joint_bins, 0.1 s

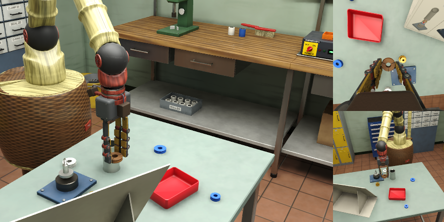R joints 46 25 26 81 -1 49 -22, 473 -456 133, -1 0 -100, -40 -92 1, 42. Torso joints 268. Camera 789 -1364 704, -17 89 -42, 98 19 2

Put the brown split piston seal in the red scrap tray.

122 136 126 119 128 131 134 64 128
